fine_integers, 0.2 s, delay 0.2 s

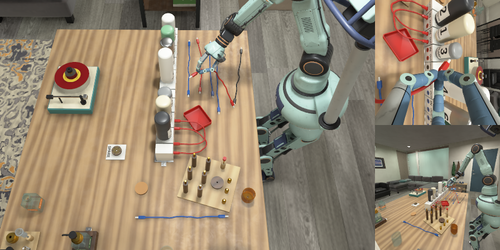R 465 -22 257, 59 44 -68, 80 -46 39, 0, tips 0 -6 145, 4 4 143, -8 7 146. Base. Camera 505 965 1469, 1 -50 -87, -100 -1 0
46475,-2151,25705,-23484,-16087,-12420,0,0,-632,14508,435,387,14291,-775,727,14601,0,0,0

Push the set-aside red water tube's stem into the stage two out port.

43219,3954,27272,-19663,-18434,-12364,0,0,549,13783,-190,-71,13870,724,-460,13418,-1,-18,0
